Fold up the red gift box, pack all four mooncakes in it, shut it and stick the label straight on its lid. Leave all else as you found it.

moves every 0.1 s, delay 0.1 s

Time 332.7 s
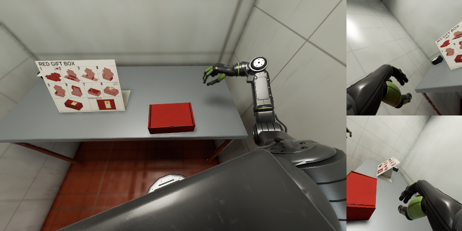C556 R547602374449586507421450535010t515534624i524559625m506560625r490540566l478539560e593602297 L335603252452567557543574449028t515475625i523431626m507432626r490460566l478461559e420597159 E481555

E509498
E531493
E562486
E594479
E621472
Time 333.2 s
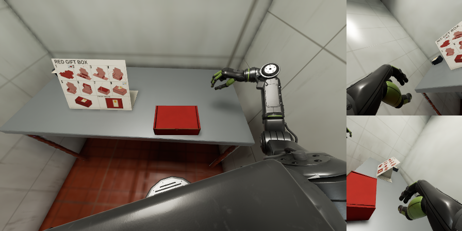C554 R569603364451586515427450547010t515534624i524559625m506560625r490540566l478539560e602603281 L340603278462567564534574442028t515475625i523431626m507432626r490460566l478461559e410597173 E490553

E640468
E650466
E650466
E638469
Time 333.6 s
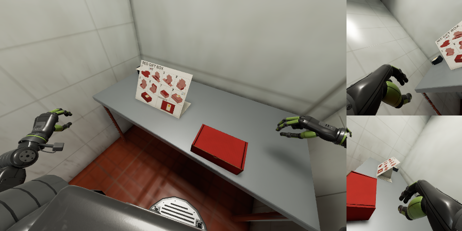C546 R634606300469586541467450580010t515534624i524559625m506560625r490540566l478539560e613606213 L397606360505567574495574433028t515475625i523431626m507432626r490460566l478461559e394600233 E525545

E617474
E587480
E553488
hold
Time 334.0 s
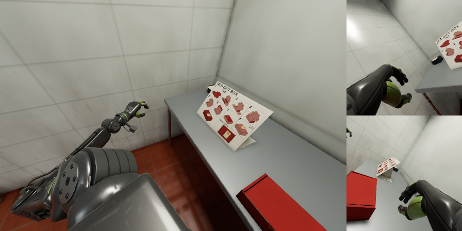C539 R652608227492586551509450586010t515534624i524559625m506560625r490540566l478539560e593608160 L471609393539567563464574443028t515475625i523431626m507432626r490460566l478461559e409603283 E553539

hold
hold
hold
hold
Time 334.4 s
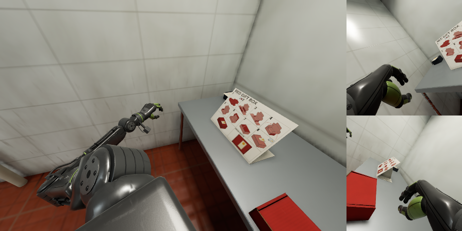C539 R651608219494586551514450586010t515534624i524559625m506560625r490540566l478539560e589609155 L481609394543567560461574445028t515475625i523431626m507432626r490460566l478461559e412603288 E556538

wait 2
B501503498
B503509493
B505517487
B507524482
